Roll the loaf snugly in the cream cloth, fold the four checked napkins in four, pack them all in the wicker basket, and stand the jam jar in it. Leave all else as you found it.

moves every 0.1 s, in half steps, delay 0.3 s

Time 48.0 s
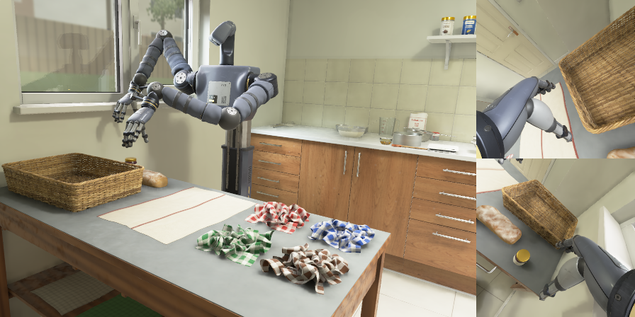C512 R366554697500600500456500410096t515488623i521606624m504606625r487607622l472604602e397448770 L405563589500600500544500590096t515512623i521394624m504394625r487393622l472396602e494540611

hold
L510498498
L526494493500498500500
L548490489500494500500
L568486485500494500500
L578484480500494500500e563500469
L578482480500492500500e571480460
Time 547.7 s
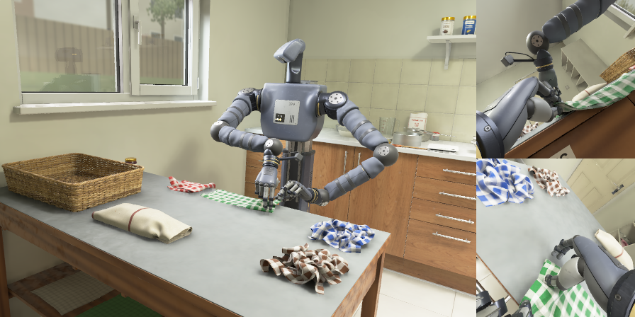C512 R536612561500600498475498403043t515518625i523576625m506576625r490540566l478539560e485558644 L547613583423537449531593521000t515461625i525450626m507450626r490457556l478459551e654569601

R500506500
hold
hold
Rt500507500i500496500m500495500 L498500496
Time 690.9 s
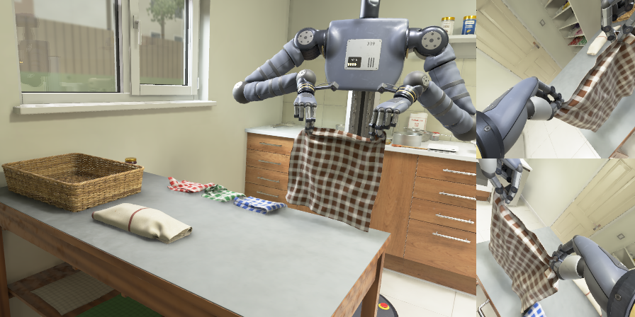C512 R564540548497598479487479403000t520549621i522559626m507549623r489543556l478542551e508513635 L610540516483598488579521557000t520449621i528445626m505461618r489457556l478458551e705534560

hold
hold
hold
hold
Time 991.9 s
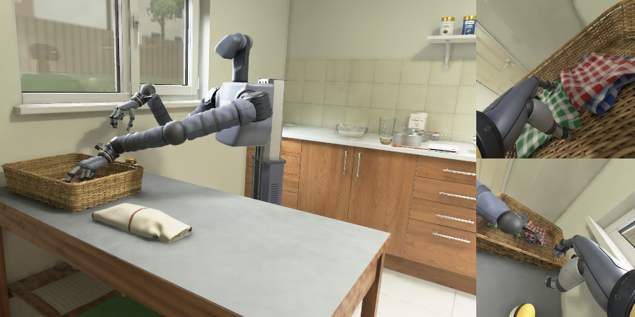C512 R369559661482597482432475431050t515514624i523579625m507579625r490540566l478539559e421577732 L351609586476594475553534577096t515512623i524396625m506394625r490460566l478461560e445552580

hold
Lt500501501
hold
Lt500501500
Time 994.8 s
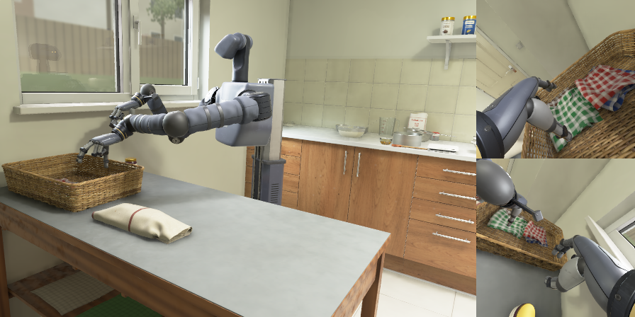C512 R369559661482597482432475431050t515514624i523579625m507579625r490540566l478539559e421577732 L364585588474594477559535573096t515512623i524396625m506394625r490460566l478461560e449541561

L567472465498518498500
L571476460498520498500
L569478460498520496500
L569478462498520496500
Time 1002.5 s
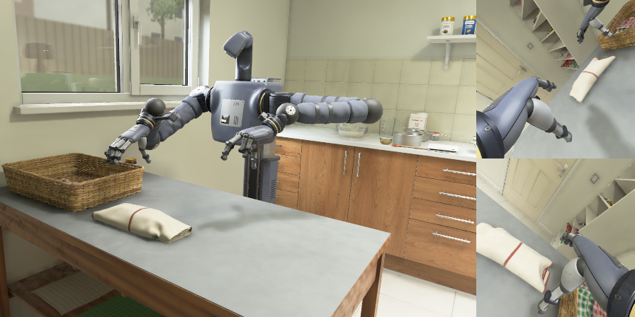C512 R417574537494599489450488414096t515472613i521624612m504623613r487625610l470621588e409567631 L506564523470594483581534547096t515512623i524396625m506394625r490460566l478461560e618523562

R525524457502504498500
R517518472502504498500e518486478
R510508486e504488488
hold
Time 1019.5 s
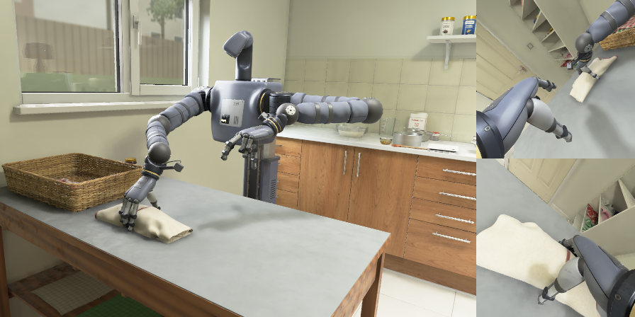C512 R431614515506599509444511418096t516482621i521606624m504596625r488596621l472595607e424550609 L506564523470594483581534547096t515512623i524396625m506394625r490460566l478461560e618523562

R500502502t500519505i500492502m500495500r500498500l500502499
hold
Rt500519505
hold
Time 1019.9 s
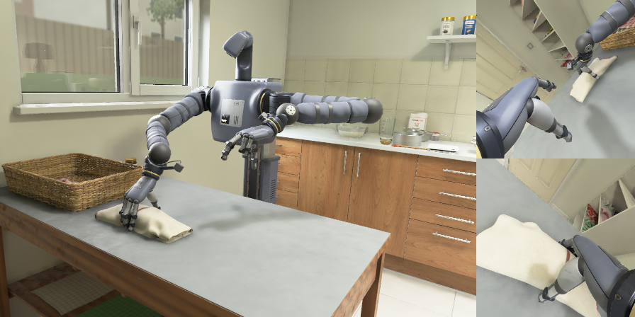C512 R431614515506599509444511418096t515484622i521606624m504596625r488596622l472595607e424551609 L506564523470594483581534547096t515512623i524396625m506394625r490460566l478461560e618523562

hold
R500500502500502500500
hold
R500498502
R502494502
R502492500
R500492500
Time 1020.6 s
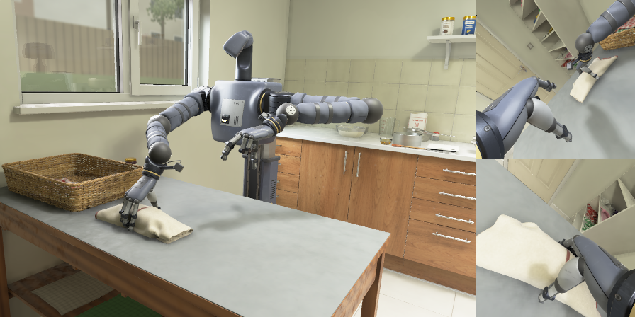C512 R431614515506599509443510418096t515484622i521606624m504596625r488596622l473595607e424551609 L506564523470594483581534547096t515512623i524396625m506394625r490460566l478461560e618523562

R500490500
R500488500
R500486500
R500484500
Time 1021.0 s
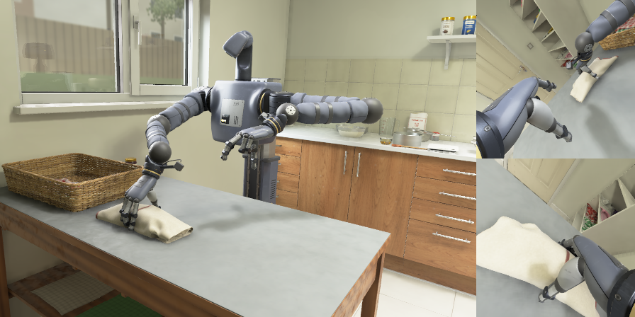C512 R432613515506599509443511419096t515485622i521605624m504596625r488596622l473595607e423550609 L506564523470594483581534547096t515512623i524396625m506394625r490460566l478461560e618523562

R500482500
R500484502
R500484502e492488500
R500486500e494488502
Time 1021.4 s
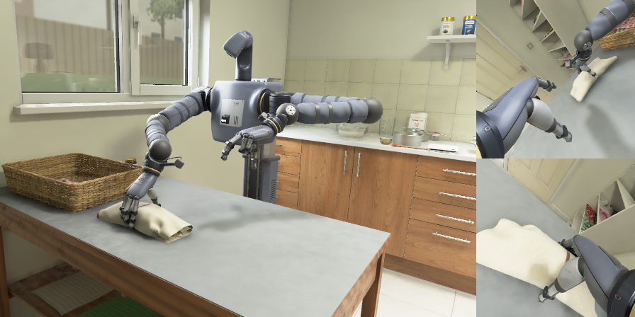C512 R432610515506599509443511418096t515485622i521605624m504596625r488596622l473595607e423549609 L506564523470594483581534547096t515512623i524396625m506394625r490460566l478461560e618523562

R500488500e496490502
R500490500i500493502
Rt500514503i500497501m500492500r500498500l500499501
hold
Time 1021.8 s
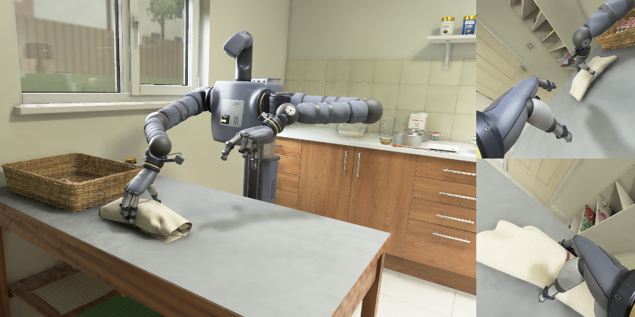C512 R432607515506599509443510419096t515485622i521605624m504596625r488596622l473595607e421547609 L506564523470594483581534547096t515512623i524396625m506394625r490460566l478461560e618523562

Rr500498500
Rr500498500
hold
hold
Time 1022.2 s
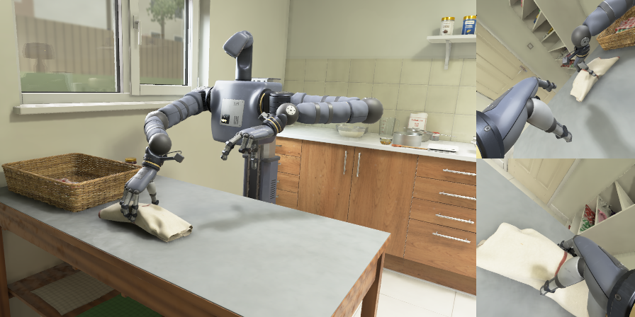C512 R432606515506599509443511419085t516495625i521596627m504595625r488593622l473594607e421546609 L506564523470594483581534547096t515512623i524396625m506394625r490460566l478461560e618523562

R500498500r500498500
R500496500
R500494500
R500494502r500498500
R500494500
R500494500
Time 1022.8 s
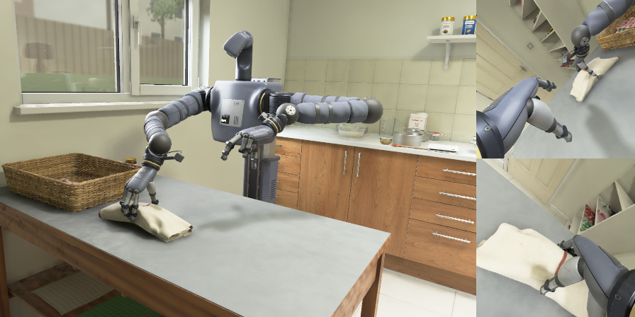C512 R432606515506599509443511419083t516496625i520596627m503594625r488592622l473594607e421546609 L506564523470594483581534547096t515512623i524396625m506394625r490460566l478461560e618523562

R500494500r500501500
R498494500i500499500r500501500
R500494500l500499500
R500494500t500501500i500501500r500499500
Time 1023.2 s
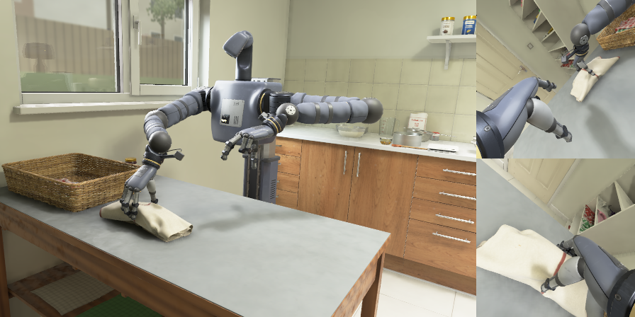C512 R432604515506599509443511419078t516500626i520595627m504592625r488591622l473594607e421546609 L506564523470594483581534547096t515512623i524396625m506394625r490460566l478461560e618523562

R500494500t499495499i500503499m500498500l500499501
R500494500t499495499
R500494502t500498499i500500499m500499500r500499500
R500494500t500502500i500499500m500498500r500499500
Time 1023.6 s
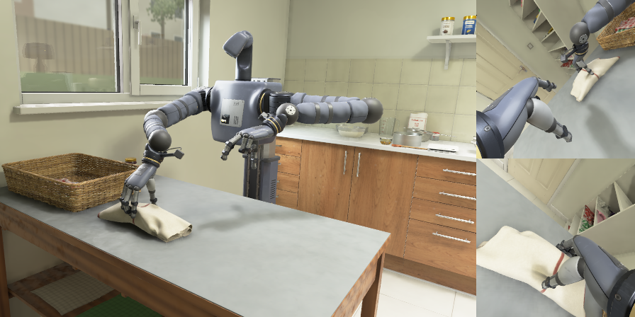C512 R432603515506599509443511419072t516505627i520595627m504589625r488591622l473593607e421545609 L506564523470594483581534547096t515512623i524396625m506394625r490460566l478461560e618523562

R500496500t500496498i501500499m500495500r500495500l500492501
Rt500496498i501499499m500495500r500495500
Rt500497498m500495500r500495500l500493501
Rt500502499i500497499m500495500r500495500l500495500
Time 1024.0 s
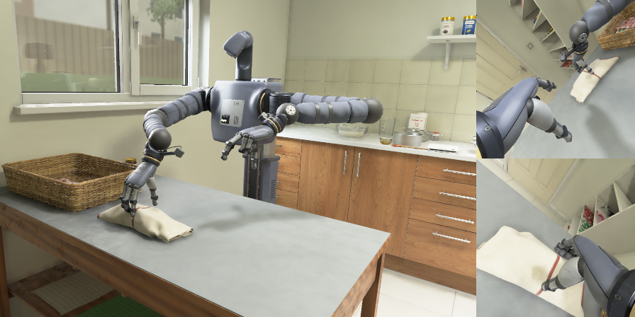C512 R432602515506599509443511419074t515502626i520595627m504588625r488590622l473592608e420545609 L506564523470594483581534547096t515512623i524396625m506394625r490460566l478461560e618523562

Rt500505500i500496500m500495500r500495500l500495500
Rt500506500i500495500m500495500r500495500l500496500
Rt500506500i500494500m500495500r500495500l500495500
Rt500506500m500495500r500495500l500495500
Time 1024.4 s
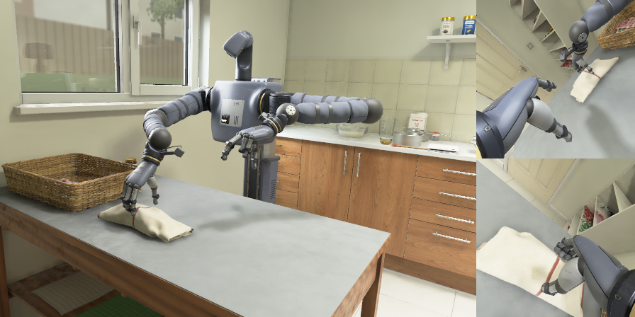C512 R432602515506599509443510418072t515501624i521593625m504583625r488583622l473581609e420545609 L506564523470594483581534547096t515512623i524396625m506394625r490460566l478461560e618523562

Rt500506500i500495500m500495500r500495500
Rt500506500i500495500m500495500r500495500l500496500
Rt500506500i500495500m500495500r500495500l500495500
Rt500505500i500495500m501500500r500495500
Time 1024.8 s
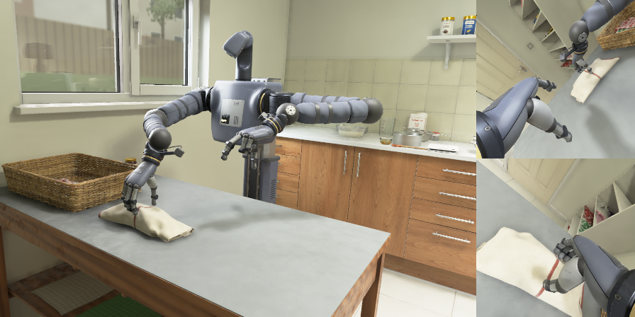C512 R432602515506599509443510418060t515507624i521587625m504579625r488577622l473576609e420545609 L506564523470594483581534547096t515512623i524396625m506394625r490460566l478461560e618523562

Rt500505500i500495500r500495500l500495500
Rt500505500i500495500m500502500r500495500l500495500
Rt500505500i500495500r500495500l500495500
Rt500505500i500495500r500495500l500495500
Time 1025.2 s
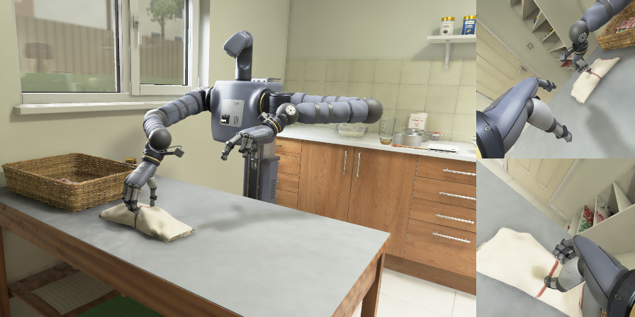C512 R432602515506599509443510418049t515514624i521581625m504575626r488571622l473571609e420545609 L506564523470594483581534547096t515512623i524396625m506394625r490460566l478461560e618523562

Rt500505500i500495500r500495500l500495500
Rt500505500i500495500r500495500l500495500
Rt500505500i500495500r500495500l500495500
Rt500505500i500495500r500495500l500495500
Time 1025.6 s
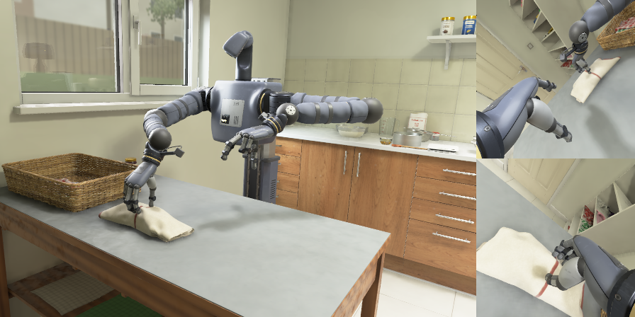C512 R432602515506599509443511419039t515521624i521574625m504577626r488564622l473564609e420545609 L506564523470594483581534547096t515512623i524396625m506394625r490460566l478461560e618523562

Rt500505500i500495500r500495500l500495500
Rt500505500i500495500r500495500l500495500
Rt500505500i500494500r500495500l500495500
Rt500505500i500493500r500495500l500495500
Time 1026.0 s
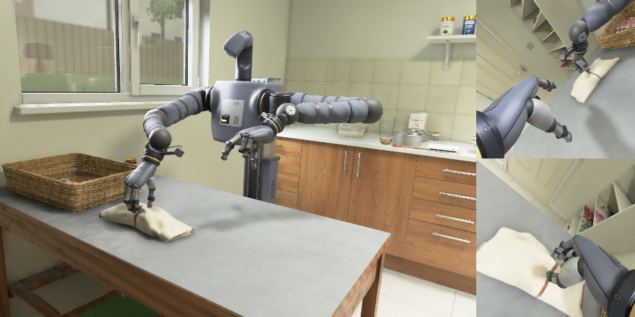C512 R432602515506599509443510419031t515526624i521569626m504577626r488557622l473557609e420545609 L506564523470594483581534547096t515512623i524396625m506394625r490460566l478461560e618523562

Rt500505500i500492500r500495500l500495500
Rt500505500i500492499r500495500
Rt500506500i500491499
Rt500506500i499491499
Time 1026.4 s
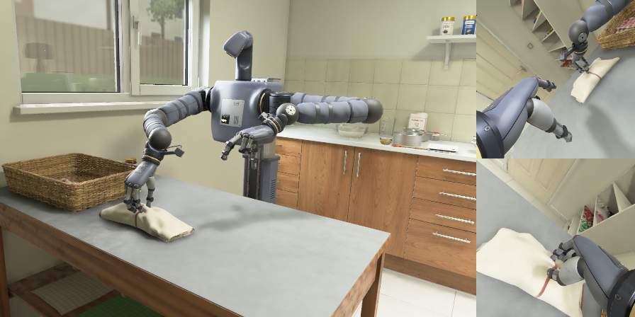C512 R432602515506599509443510418024t515531625i521564626m504577626r488551622l473551609e420545609 L506564523470594483581534547096t515512623i524396625m506394625r490460566l478461560e618523562

Rt500507500i499493500
Rt500508499i500492499
Rt500510499i500491498
Rt500508498i500493498m500498500r500510500l499506500
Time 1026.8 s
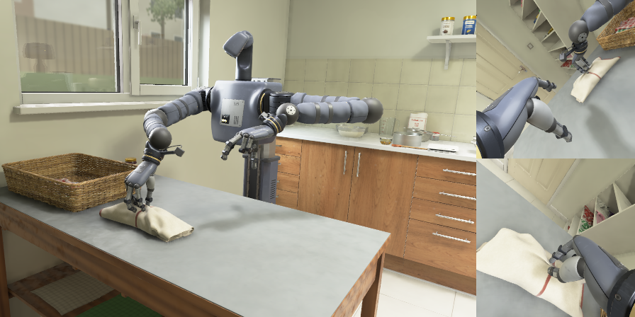C512 R432601515506599509443510418016t515535625i521556626m504577626r488547622l473549609e420544609 L506564523470594483581534547096t515512623i524396625m506394625r490460566l478461560e618523562

Rt501513496i499493497m500496499l500510500
Rt501518493i499490496m500495499r500507500
Rt501519493i498488496m500496499
hold
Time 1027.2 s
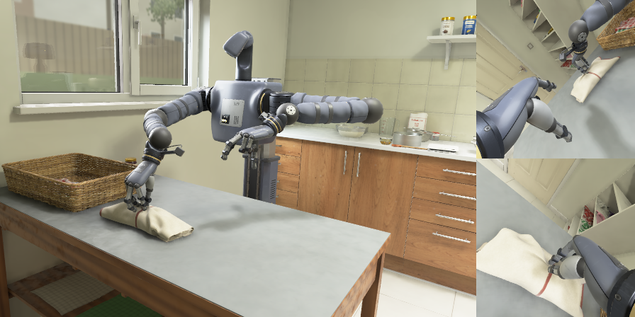C512 R432601515506599509443511418011t515538626i522552626m504576626r488552622l472552609e420544609 L506564523470594483581534547096t515512623i524396625m506394625r490460566l478461560e618523562

hold
hold
hold
hold
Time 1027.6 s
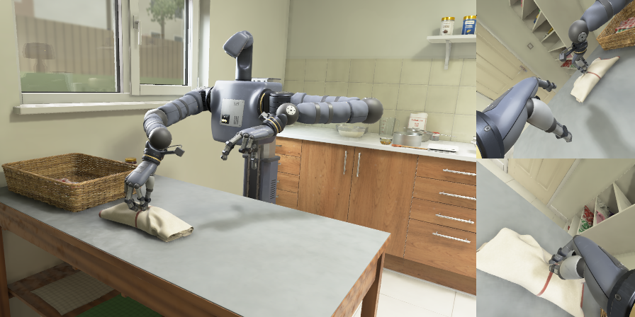C512 R432601515506599509443510418006t514541625i521553626m504571624r488556622l473559609e420544609 L506564523470594483581534547096t515512623i524396625m506394625r490460566l478461560e618523562

R500500500
hold
hold
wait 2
Rt502516494i500488496
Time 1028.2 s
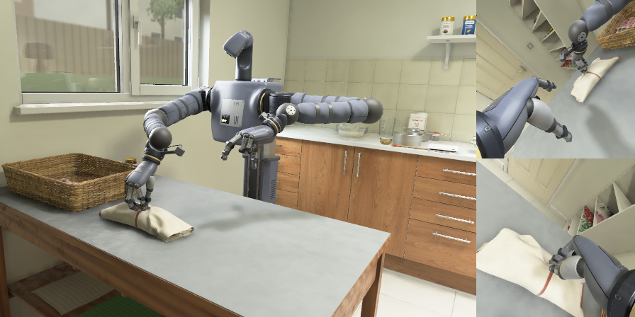C512 R432601515506599509443511419006t514541625i520553626m504571624r488556622l473559609e420544609 L506564523470594483581534547096t515512623i524396625m506394625r490460566l478461560e618523562

Rt502504498i500498499m500502500r499506500l499506501
Rt501486500i500515501m500506501r500512500l499516501
Rt501475500i500524500m500508501r500522500l500517500
Rt500474500i500525499r500517500
Rt500484499i500519497r500511499l501509499
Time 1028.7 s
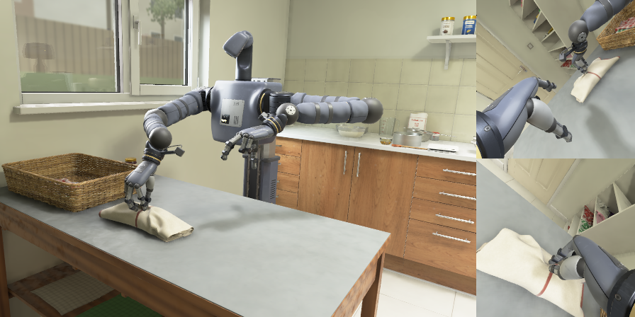C512 R432601515506599509443511419008t514540625i521553626m504572625r487560622l472562610e420544609 L506564523470594483581534547096t515512623i524396625m506394625r490460566l478461560e618523562

Rt500494499i500507498l500506499
Ri500501500r500501500
hold
hold
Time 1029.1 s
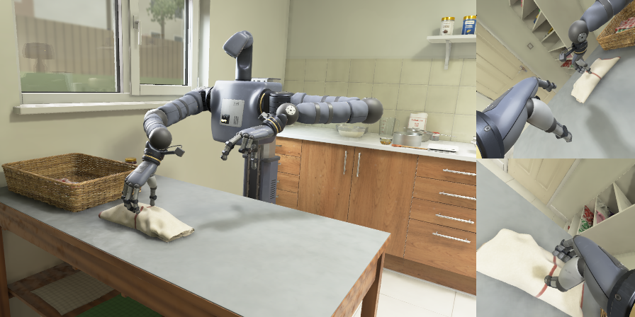C512 R432601515506599509443511419050t515515624i521580625m504579625r487579622l473579610e420544609 L506564523470594483581534547096t515512623i524396625m506394625r490460566l478461560e618523562

hold
hold
R498496502t500496500i500505500m500505500r500505500l500505500
R496492504t500487500i500513500m500513500r500513500l501510499
R494486506498500500500t500479500i500520500m500521500r500518499l500515496
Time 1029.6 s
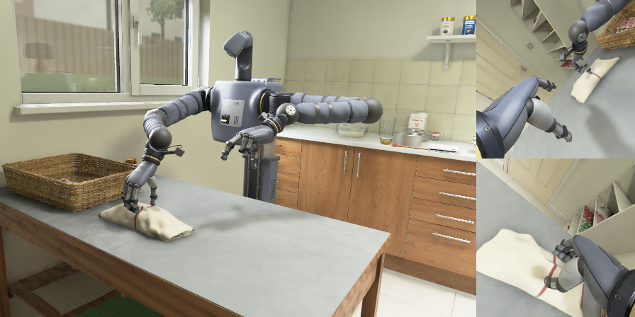C512 R432601515506599509443511419050t515514624i521580626m504579625r487580622l472582609e420544609 L506564523470594483581534547096t515512623i524396625m506394625r490460566l478461560e618523562

R494480506t500481500i500516500m500519500r500517500l500514495
R492476506496500498500t500488499
R494476506t500497499i500503499m500504499r500506500e480482508
R488478512498500498500t500493497i500510496m500509497r500510497l500506496e474480513
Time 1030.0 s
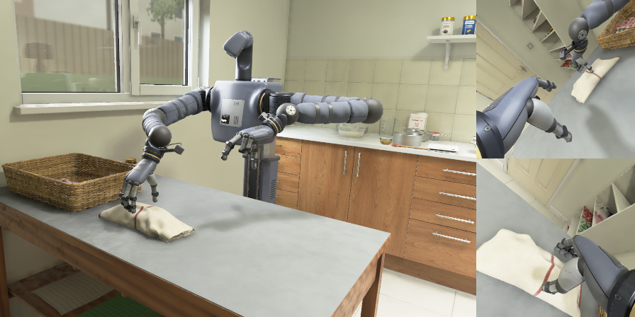C512 R431599516506600508443510418084t515497625i521597626m504597626r487595622l473595607e419544610 L506564523470594483581534547096t515512623i524396625m506394625r490460566l478461560e618523562

R482480516496500496500t500486493i500515492m500513493r500515493l500511492
R475484525496500496500t500488494r500511495
R469484529496500494500t500493496i500508495m500506497r500506497l499508495
R467486531494500492500i500503498
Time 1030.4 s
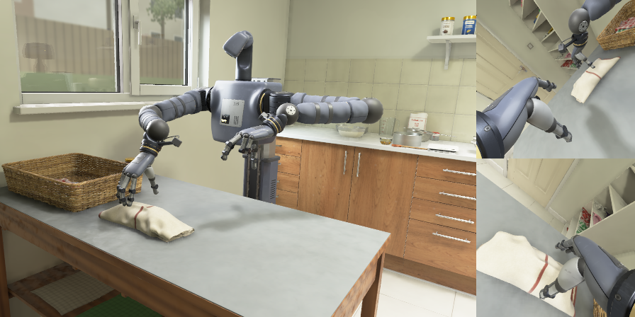C512 R429594518507600506443509418096t515487622i521605625m504608624r487608620l472604602e414541612 L506564523470594483581534547096t515512623i524396625m506394625r490460566l478461560e618523562

R467488531494500492500
R467488531496500494500
R467486531496500494500
R467486531496502494500
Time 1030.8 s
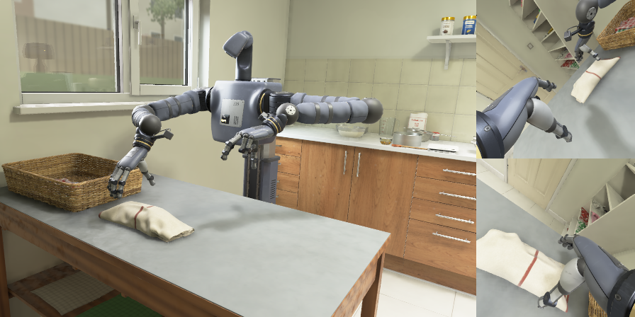C512 R424591523511599502443508418096t515478617i521616618m504617619r487617616l472614595e406541619 L506564523470594483581534547096t515512623i524396625m506394625r490460566l478461560e618523562

R469486529496502494500
R474488523496500494500
R482492516496500496500e481494526
R490496510498500498500
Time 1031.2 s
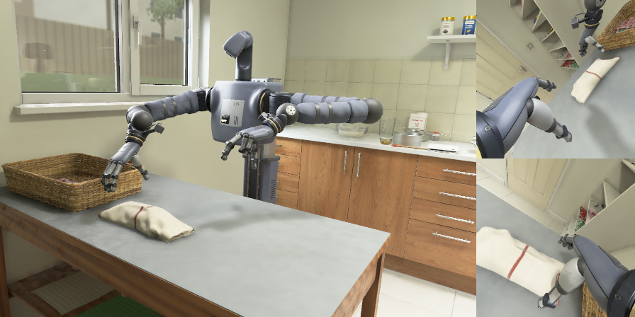C512 R417589529515599498443507418096t515477617i521616618m504617619r487617616l471614595e398542628 L506564523470594483581534547096t515512623i524396625m506394625r490460566l478461560e618523562

hold
hold
hold
R502500498
